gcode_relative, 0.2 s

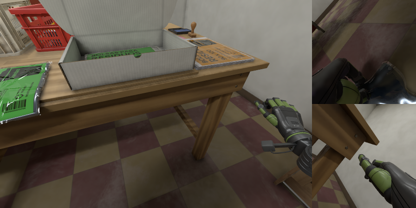R 545 -339 611, 74 0 -68, 68 0 74, 0, tips 64 96 80, 23 80 105, 4 84 111, -13 78 106, -31 68 91. L 126 428 70, 0 1 -100, -100 -8 0, 0, tips 13 -35 124, 22 -49 125, 5 -51 124, -13 -48 122, -27 -49 109. Base. Head 10 40. Camera 102 14 990, 76 13 -64, 17 -99 0

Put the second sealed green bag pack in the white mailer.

T1 G91 G1 X0.0 Y0.0 Z0.0 A0.0 B0.0 C0.0 S0.2
T2 G91 G1 X15.1 Y-4.1 Z-19.2 A0.2 B1.9 C-0.9 S0.0
